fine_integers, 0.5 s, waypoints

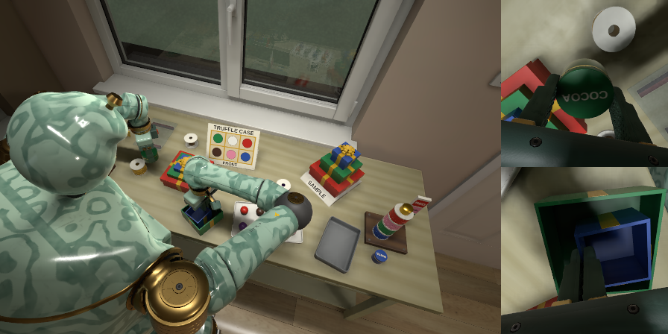R 366 -18 42, 0 1 -100, -100 4 0, 1. L 386 257 109, -2 0 -100, 53 85 -1, 55. Base. Camera 78 -370 853, 52 32 -79, 59 -81 6
36633,-1751,4226,-21722,22608,15,135,38595,25668,10922,-8572,-30038,156,5453,0,0,0

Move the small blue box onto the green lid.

38109,-2842,11163,-21713,22601,7,0,37548,17286,15361,-10330,-29435,157,5134,-7,20,-1
